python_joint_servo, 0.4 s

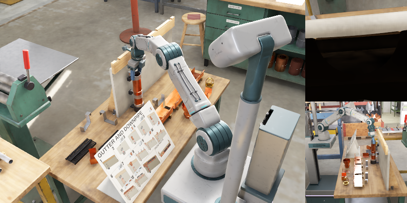R joints 25 53 -5 58 9 62 -35, 681 -308 256, 14 1 -99, 6 -100 0, 57. Torso joints 518. Base. Camera -221 768 1211, 46 -62 -64, -82 -57 -4
arm.servo_j([0.442, 0.925, -0.086, 1.014, 0.159, 1.088, -0.612])
arm.gripper.move(0.057)
torso.move(0.518)
base.move(0.000, 0.000, 0.000)

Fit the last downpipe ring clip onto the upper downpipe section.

arm.servo_j([0.443, 0.933, -0.084, 1.031, 0.160, 1.062, -0.615])
arm.gripper.move(0.046)
